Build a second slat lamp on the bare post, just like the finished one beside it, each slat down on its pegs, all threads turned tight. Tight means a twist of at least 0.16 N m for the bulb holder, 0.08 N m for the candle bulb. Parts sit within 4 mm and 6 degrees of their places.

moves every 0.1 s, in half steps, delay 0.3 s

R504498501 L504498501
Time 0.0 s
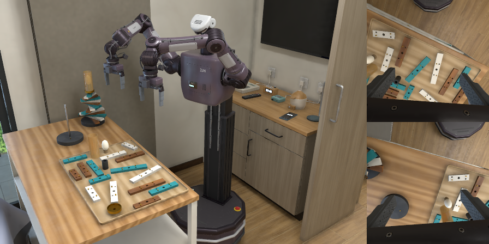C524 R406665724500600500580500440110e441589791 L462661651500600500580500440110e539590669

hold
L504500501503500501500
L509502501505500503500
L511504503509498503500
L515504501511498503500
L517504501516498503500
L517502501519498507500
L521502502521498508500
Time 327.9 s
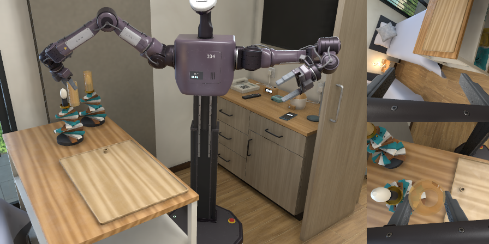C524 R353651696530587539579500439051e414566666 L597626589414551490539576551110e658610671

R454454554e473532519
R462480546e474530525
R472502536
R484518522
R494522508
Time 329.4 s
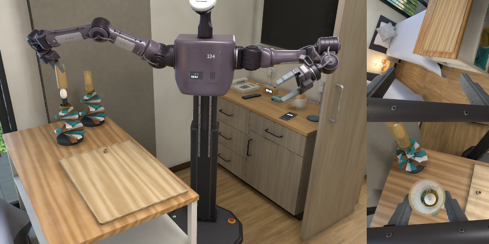C524 R336639714530587540580500439051e405577672 L597626589414551490539576551110e658610671

R503550501
R503556501
R503550501
R503540501
R501530502497500497500
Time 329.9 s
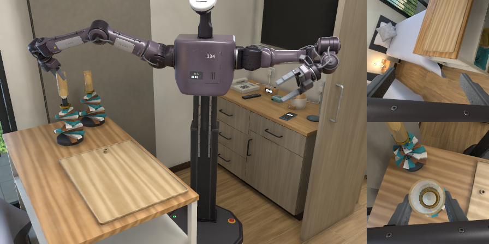C524 R336650714530587540579500439051e404580673 L597626589414551490539576551110e658610671

R501524504494500495500
R499522504494500494500
R497518505494500494500
R500512506496500495500
R501506504
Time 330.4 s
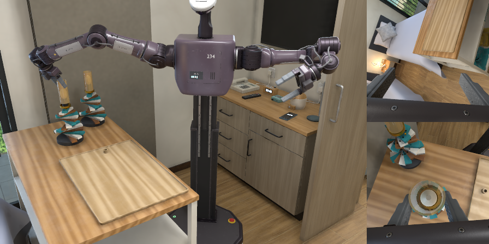C524 R336661714533587537579495439051e400588676 L597626589414551490539576551110e658610671

R503502501501500502500
R502498499504500505500
R503498501
R503500503501500504500
R503504503501500504500
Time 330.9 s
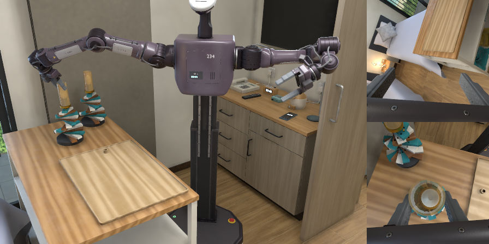C524 R335664714534587536579494439051e399590677 L597626589414551490539576551110e658610671

R506504500503500503500
R508506498503500503500
R508504498503500503500
R506502500
hold
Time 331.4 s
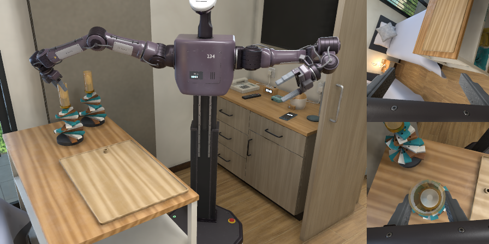C524 R335665714531587538579498439051e400588675 L597626589414551490539576551110e658610671

hold
hold
R503500501500500500525
hold
hold
hold
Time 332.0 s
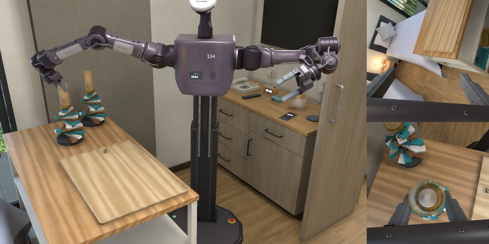C524 R336665714531587539579500439051e400587675 L597626589414551490539576551110e658610671

R501498504
hold
R500492500
R496482493
R489466485
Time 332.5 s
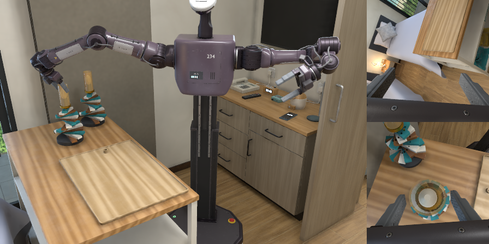C524 R336665714531587540579500439076e400587674 L597626589414551490539576551110e658610671

R481452474
R476442465
R470438459
R468442460
R473452467
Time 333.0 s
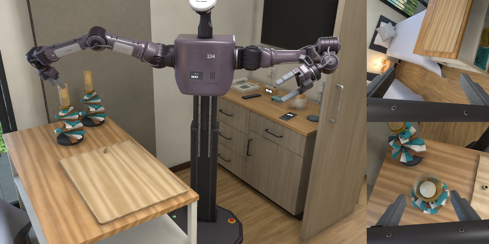C524 R332657709531587540579500439076e401588673 L597626589414551490539576551110e658610671

R480464475
R486474483
R495484491e496514514
Re501496502
hold
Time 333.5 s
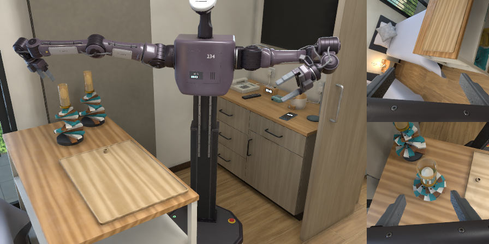C524 R324644699531587540579500439076e398597674 L597626589414551490539576551110e658610671

hold
hold
hold
R501498504
hold
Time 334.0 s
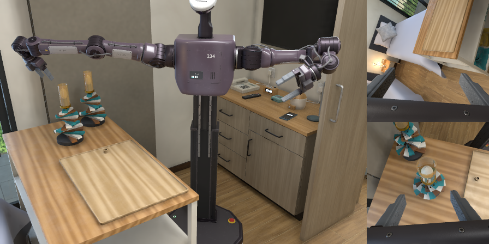C524 R324643698531587540579500439076e397599676 L597627589414551490539576552110e658610671

hold
hold
hold
hold
hold
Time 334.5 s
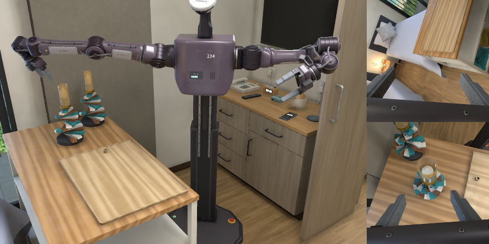C524 R324643698531587540579500439076e397600677 L597626589414551490539576551110e658610671

hold
hold
hold
hold
hold
